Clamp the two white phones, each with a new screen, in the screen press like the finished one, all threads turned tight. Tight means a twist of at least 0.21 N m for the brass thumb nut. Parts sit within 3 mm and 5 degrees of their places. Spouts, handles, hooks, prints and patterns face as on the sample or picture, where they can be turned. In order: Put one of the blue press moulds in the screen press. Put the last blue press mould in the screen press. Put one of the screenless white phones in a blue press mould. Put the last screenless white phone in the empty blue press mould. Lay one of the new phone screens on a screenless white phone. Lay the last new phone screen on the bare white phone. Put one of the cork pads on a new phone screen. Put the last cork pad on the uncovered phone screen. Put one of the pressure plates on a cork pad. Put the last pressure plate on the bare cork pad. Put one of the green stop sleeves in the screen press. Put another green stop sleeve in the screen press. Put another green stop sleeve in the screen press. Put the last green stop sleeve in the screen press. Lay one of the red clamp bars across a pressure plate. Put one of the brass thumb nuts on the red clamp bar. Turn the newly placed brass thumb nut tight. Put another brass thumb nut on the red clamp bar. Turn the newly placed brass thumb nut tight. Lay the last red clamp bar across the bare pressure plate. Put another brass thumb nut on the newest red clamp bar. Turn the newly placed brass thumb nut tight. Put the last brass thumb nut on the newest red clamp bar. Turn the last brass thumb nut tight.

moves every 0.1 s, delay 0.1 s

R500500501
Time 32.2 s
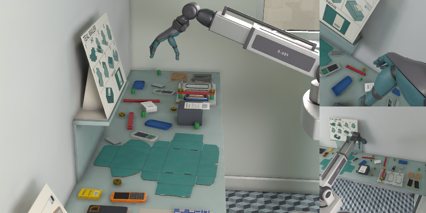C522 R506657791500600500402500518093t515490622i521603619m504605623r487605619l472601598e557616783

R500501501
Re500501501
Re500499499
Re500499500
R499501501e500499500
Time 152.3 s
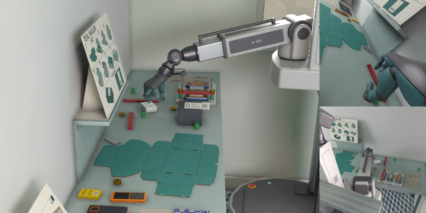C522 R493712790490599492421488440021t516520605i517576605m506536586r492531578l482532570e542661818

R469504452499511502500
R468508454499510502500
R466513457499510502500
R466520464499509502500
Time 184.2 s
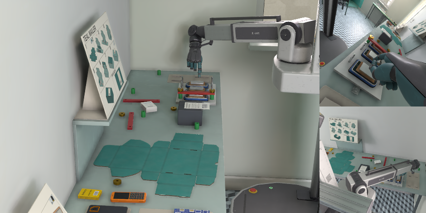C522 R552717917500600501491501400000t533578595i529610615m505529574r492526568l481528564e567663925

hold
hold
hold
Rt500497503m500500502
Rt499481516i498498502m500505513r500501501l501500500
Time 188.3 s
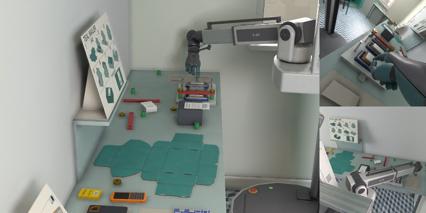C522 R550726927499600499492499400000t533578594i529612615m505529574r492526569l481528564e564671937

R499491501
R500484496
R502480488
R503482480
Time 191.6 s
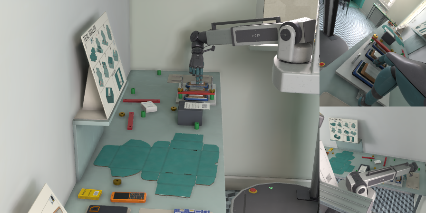C522 R554725916500600500492500400093t515489622i524604619m506605623r491531578l481532571e569669926

R499500502
R499498501
R499490498
R498483497
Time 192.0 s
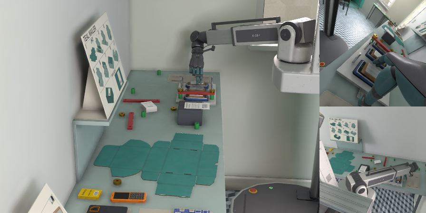C522 R555724916500600500492500400093t515489622i524604619m506605623r491531578l481532571e569668926

R494481496
R491484497
R493491498
hold
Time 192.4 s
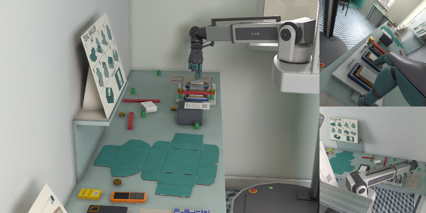C522 R552717915500600500492500400093t515489622i524604619m506605623r491531578l481532571e567663925

hold
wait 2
R503506503
R505511506500501500500
R506516507
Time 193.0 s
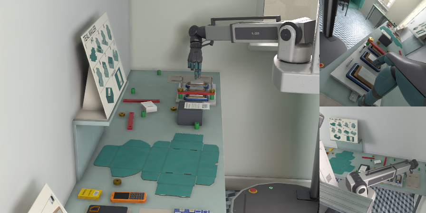C522 R553718916500600500492500400093t515489622i524604619m506605623r491531578l481532571e568664926

R504518505
R502515503
R500509501
R499504501
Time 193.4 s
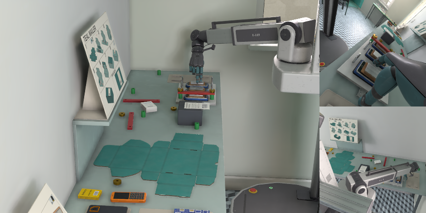C522 R555724918500600500491500400093t515489622i524604619m506605623r491531578l481532571e569669927

R499501502
hold
R500500502
R500500503
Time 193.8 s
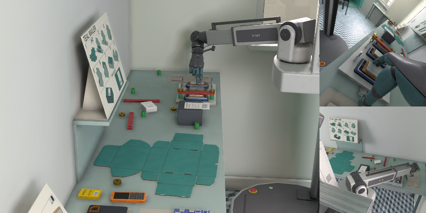C522 R555725918500600500491500400093t515489622i524604619m506606622r491531578l481532571e569670928

R499500503
hold
R499499500
R500495498
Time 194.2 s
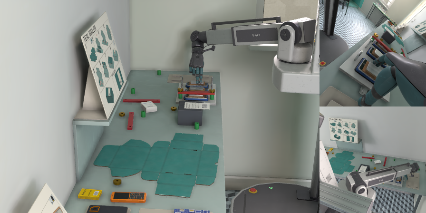C522 R555725919500600500491500400093t515489622i524604619m506606622r491531578l481532571e569670929

R499490497
R497485494
R494483492
R493485492
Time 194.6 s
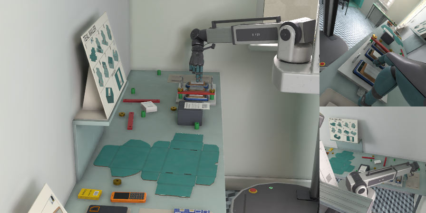C522 R554721918500600500491500400093t515489622i524604619m506606622r491531578l481532571e569666927

R494490493
R496496495
R498499498
hold
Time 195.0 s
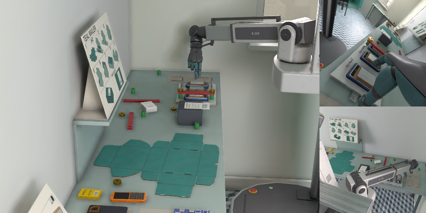C522 R552717915500600500491500400093t515489622i524604619m506606622r491531578l481532571e567663925

hold
hold
R499501497498500500500
R499501493495500500500
R498502490491500501500
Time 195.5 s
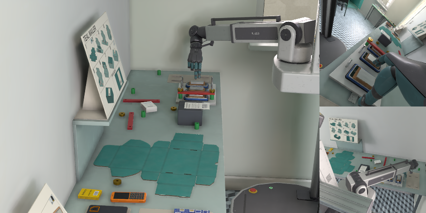C522 R552717913500600497491497400093t515489622i524604619m506606622r491531578l481532571e567663925

R498503489488500501500
R498505488487500501500
R498507487489499501500
R499511489493499500500
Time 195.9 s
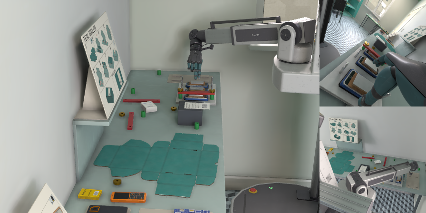C522 R551719908498598480492480402093t515489622i524604619m506606622r491531578l481532571e567670927

R499513494
R499511498
R499507499
R499503499
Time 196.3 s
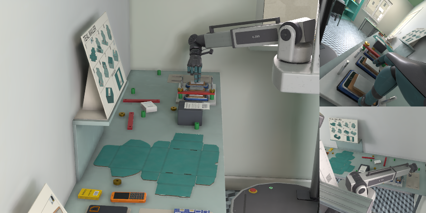C522 R551723906499597478492478403093t515489622i524604619m506606622r491531578l481532571e566674926

R500501499
R500500498
R499500498
R499500498
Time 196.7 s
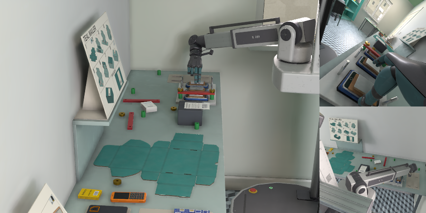C522 R551723905498598478492478403093t515489622i524604619m506606622r491531578l481532571e567675926

R499500498
hold
R499499500
R499494501
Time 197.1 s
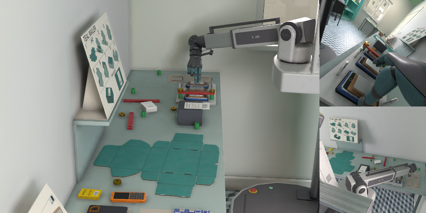C522 R551723905498598478492478403093t515489622i524604619m506606622r491531578l481532571e567674925

R500488503
R500486509504500500500
R500488514507500500500
R500492515511500499500
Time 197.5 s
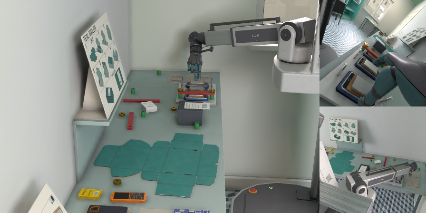C522 R551718908498598483492483402093t515489622i524604619m506606622r491531578l481532571e567669926

R501496515513500499500
R501497513512500499500
R500497511509500499500
R499499507505500499500
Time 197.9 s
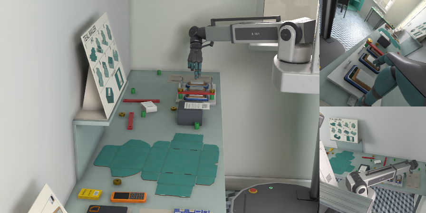C522 R552717914500600499492499400093t515489622i524604619m506606622r491531578l481532571e567663925

hold
hold
hold
R498492497t500504500i500497501m500495501
R495485492t500508500i500494502m500492501
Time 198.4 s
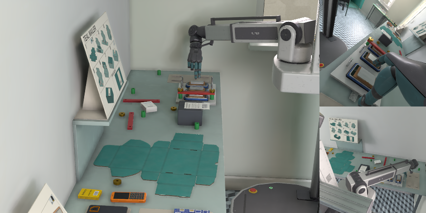C522 R552716915500600500492500400093t515490622i524603619m506606622r491531578l481532571e567662924

R486482480500501500500t500510499i500491502m500489500
R478484467t500510500i500490503m500489500
R472489459500501500500t500510500i500491502m500490500
R469493455t500510500i500493501m500490500
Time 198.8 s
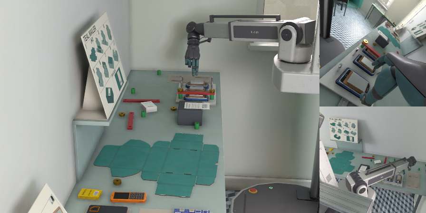C522 R547710907500600500491500400080t515500622i524595622m506595623r491531578l481532571e563657918

R468497454500501500500t500510500i500492501m500489500
R469499453500502500500t500508500i500491501m500489500
R469500453t500507500i500489500m500488500
R468500453499501501500t500506500i500490500m500495500
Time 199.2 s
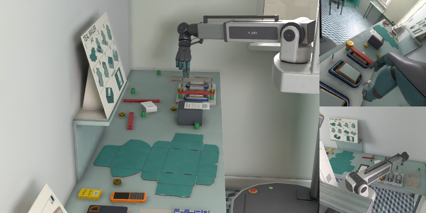C522 R534708888501600501489501401057t515511622i524585623m506582623r491531578l481532571e553655901

R468501453499501501500t500506500m500494500
R468501453499502501500t500506500i500494500
R469501454t500504500i500498500m500499500
R468500454499502501500t500500499i500495499m500496499r500500499l501500499
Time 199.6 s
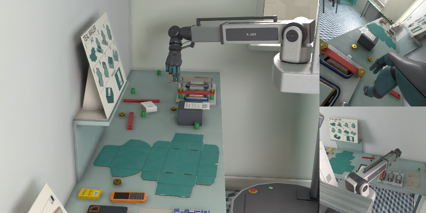C522 R521708869501600501488501401041t515518622i524574623m506573623r491531578l481532571e542655885

R468501454t500497500i500499500m500499500r500501500l501500500
R468501454500502500500t500500499r500500501
R468501454t500504500
R468500453499502501500t500506499i500498499m500498499r500499499l501500500
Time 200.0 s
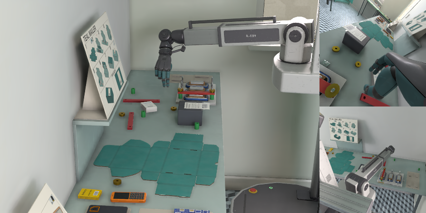C522 R508708850501600501485501401039t515518622i524572623m506572623r491532578l481532570e531655869

R469501454t500501501i500500499m501500500r500500499
R469503454t500500501
R468506455500501501500t500501500i500501500m500501500l500501501
R469510456500502500500i500501501
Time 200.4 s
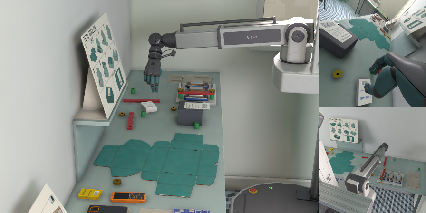C522 R495708830500600501484501401035t515521622i524571622m507571623r491531578l482532570e520656853

R473518461
R478525468499501501500
R486525481l501500500
R493521492
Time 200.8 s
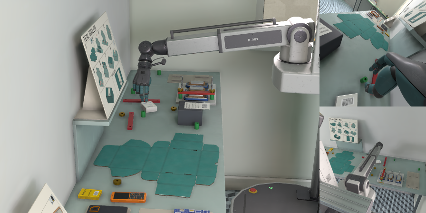C522 R484715814500600501482501402034t515523622i524572623m506572623r491532578l481532571e509661839

R498512499
hold
hold
hold
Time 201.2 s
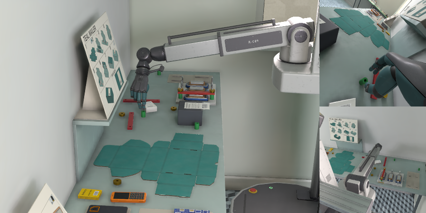C522 R482721811500600500482500402034t515524622i524572623m506572623r491532578l482532570e508666837

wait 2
R500501502
hold
R500500502
hold
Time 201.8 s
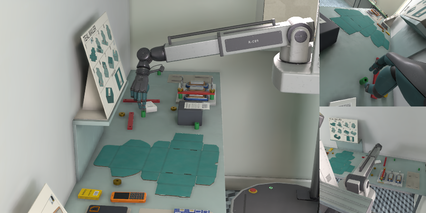C522 R482721812500600500482500402034t515524622i524572623m506572623r491532578l482532570e508667838

hold
R500506501
R501512502
R501517502500501499500
R501518501
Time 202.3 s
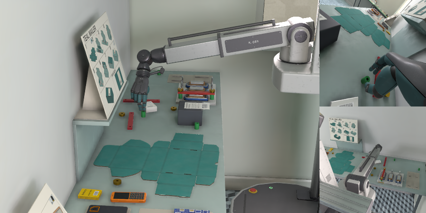C522 R482725812500600500481500402034t515524622i524572623m506572623r491532578l482532570e508670838

R500515501
R500510501
R500505501
hold
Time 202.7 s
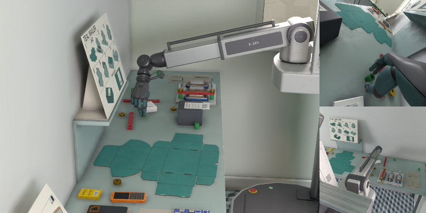C522 R482730812501600500481500402034t515524622i524572623m506572623r491532578l482532570e508674838

hold
Rt500501500i500496499m500499500
Rt500504500i500493499m500495500
Rt500508500i500494500m500492500
Rt500510500i500494500m500490500
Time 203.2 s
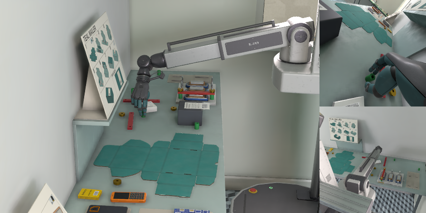C522 R483730812500600500481500402028t515526622i524568622m506569623r491532578l482532570e508674838

Rt500503500i500498500m500495500
Rt500503500i500496500m500496500
Rt500501500i499500500m500499500
Rt500506499i500498500m500497499r500499497l501500498
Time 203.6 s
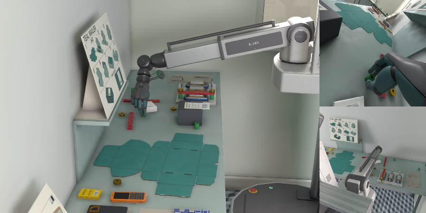C522 R483730812500600500481500402016t515531622i524563623m506562623r491532578l482532570e508674838

Rt500506498r500499496l501499496
Rt500507498i500496499m500495498r500499496l502499496
Rr500499496l502499496
Rm500494498r500499496l502500496
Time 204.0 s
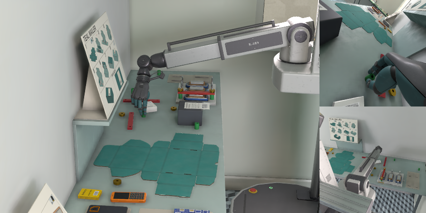C522 R483730812500600500481500402013t516534621i523561622m506562623r491530575l483531566e508674838

Rt500506498m500493498r500499496l501499496
R499498501t500509497i500498499r500499496l501500496
R499491501r500499496l501500497
R500481501m499493497r500499496l501500497
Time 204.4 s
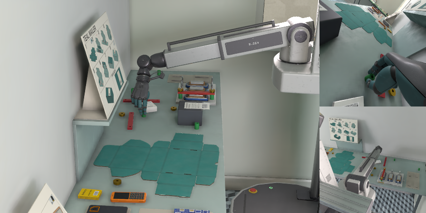C522 R482729812500600500481500402012t516534621i524560622m507562623r492529571l483531561e508674838

R503467503i499498500m499492497r500499496l500500497
R507458506500499500500
R515456514r500500496
R525461522499499500500t500510497i500497500
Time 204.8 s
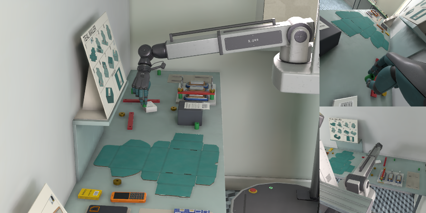C522 R484715813500600500482500402012t516534621i523560622m506562623r492528567l483531558e510664839

R534471530499499500500t500511496i500496499m500491496r500500497
R538481534t500513496i500495499r500500497l501500500
R541489536500498499500m500490496
R542495537t500513495
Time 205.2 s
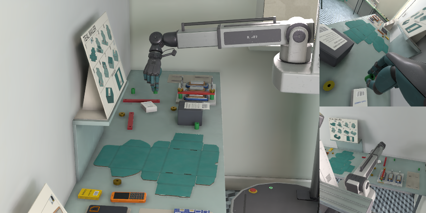C522 R499704826499600500483499401011t516534621i524559622m506561623r492528565l483531557e522653848

R542499538t499512496i499496499m500491497r500501498
R542501538500499499500t499508497i499499499m500493497
R542501537501498499500t499506498i499500500m500494498
R542501537501498499500t499504499i500501500m500495498r499501499l500500502
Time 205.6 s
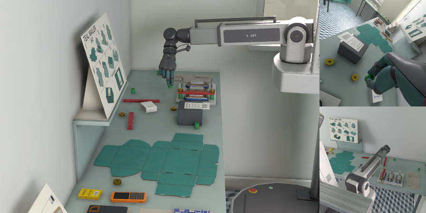C522 R517703841500600499485499401012t516534622i523560622m506562623r492529565l483531557e539651860

R542501538500498499500t499508498i500498500m499492497r499501500l500500503
R542501538500498499500t500513496i499495499m499490496r499501499
R542500537t500514495r500500498l501500501
R542500537501498499500t500513496l501500500
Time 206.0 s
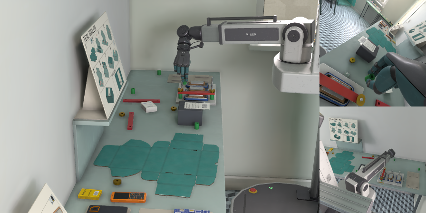C522 R534703855500600499487499401011t515534622i523559622m506561623r492530566l483531558e555651872

R542501538t500509497i500498500m500492497
R542502538500498499500t499506498i500499500m500494498
R542503537t499505498i500501500r500500499l501500502
R541504537t499504499i500501500m500495498r500500502l501501504
